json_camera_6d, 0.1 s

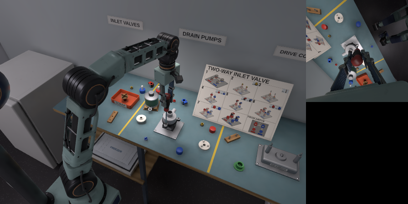R 64 -7 931, 4 74 67, -70 50 -51, 33. Base. Camera 868, -2 -74 -68
{"arm": {"position": [0.064, -0.007, 0.931], "rotation": [0.717, 0.446, -0.536, -0.696, 0.504, -0.512], "gripper": 0.033}, "base": [0.000, 0.000, 0.000]}

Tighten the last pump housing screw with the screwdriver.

{"arm": {"position": [0.063, -0.006, 0.932], "rotation": [0.298, 0.627, -0.720, -0.954, 0.225, -0.199], "gripper": 0.000}, "base": [0.000, 0.000, 0.000]}
